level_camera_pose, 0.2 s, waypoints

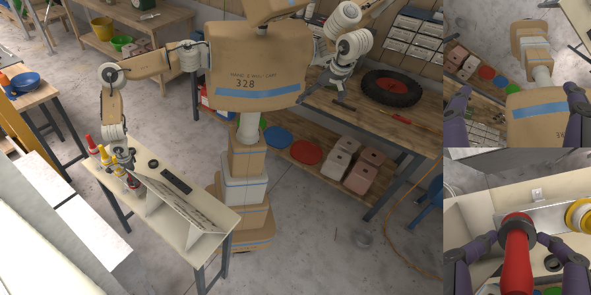R -390 998 717, 1 100 0, -60 0 80, 52, tips 0 -34 146, 0 34 146. L 348 540 730, -3 96 27, -99 1 -11, 126, tips 0 75 146, 0 -74 147. Base. Camera 1962, 2 73 68, 100 -2 0
R402749429501600500440500580052t500500500i500500500 L587635433497596527401501489126t500500500i500500500 B500500500

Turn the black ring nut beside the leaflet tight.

R402749429501600500459500591034t500523493i500466488
